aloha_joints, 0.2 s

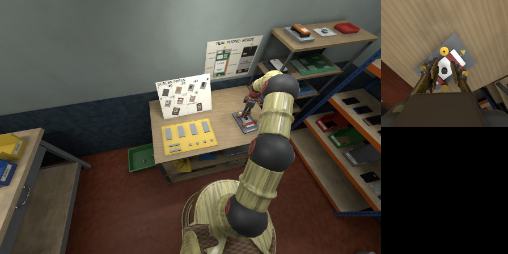R joints 26 46 22 66 0 47 -89, 676 -314 88, 0 0 -100, 89 -45 0, 34. Torso joints 288. Base. Camera 50 179 967, 53 -6 -85, -11 -99 0
[0.452, 0.795, 0.387, 1.144, -0.006, 0.812, -1.553, 0.26, 0.288, 0.000, 0.000, 0.000]

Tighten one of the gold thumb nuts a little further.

[0.441, 0.800, 0.385, 1.136, 0.004, 0.820, -1.985, 0.26, 0.288, 0.000, 0.000, 0.000]
